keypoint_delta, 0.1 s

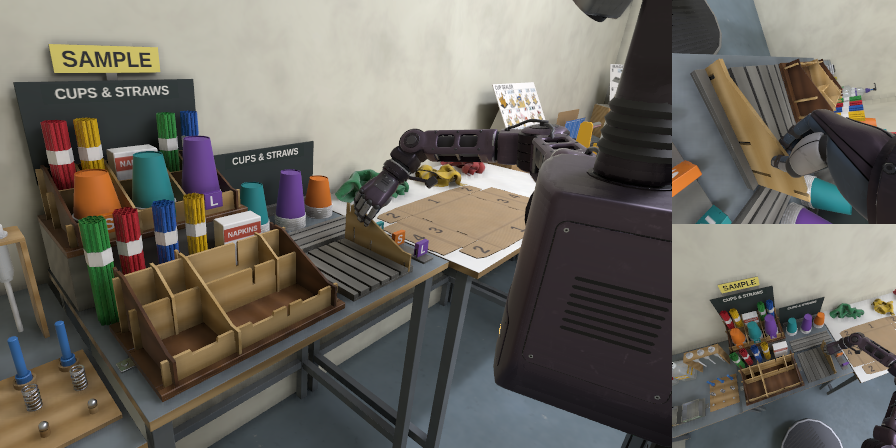R 93 381 933, -31 90 32, -55 11 -83, 1, tips 13 33 104, 17 48 105, 3 45 105, -11 41 102, -23 42 92. Base. Camera 452, 2 39 92, 100 -5 0

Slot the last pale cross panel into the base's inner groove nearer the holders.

R500496500497501496502500503t501508497i500494498m500498499r500499499l500500500 B500500500
